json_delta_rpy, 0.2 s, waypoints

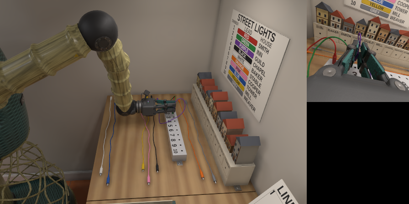R 858 -127 102, 97 -25 -1, -25 -97 0, 9. Base. Camera 483 -939 718, 27 79 -55, 95 -32 1

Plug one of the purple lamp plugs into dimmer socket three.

{"arm": {"position": {"x": -0.7, "y": -2.8, "z": -5.1}, "rotation": {"roll": 0.5, "pitch": -0.1, "yaw": 0.0}, "grip": 0.00}}
